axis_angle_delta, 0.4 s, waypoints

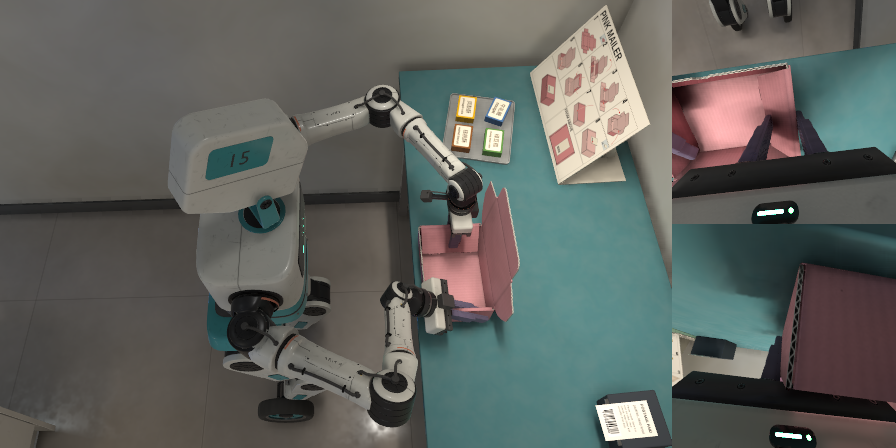R 573 -127 912, 85 0 -53, 0 100 -1, 9. L 522 91 931, 1 1 -100, 0 100 1, 43. Base. Camera 275 -613 2329, -4 47 -88, 100 -1 -5

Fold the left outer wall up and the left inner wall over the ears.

right position: -0.1 0.0 -1.1; rotation: -0.53 -0.85 -0.09 1.2; gripper: 0.0
left position: 0.0 1.4 -3.0; rotation: -0.89 0.44 -0.13 0.5; gripper: 0.9
base: 0.0 0.0 0.0
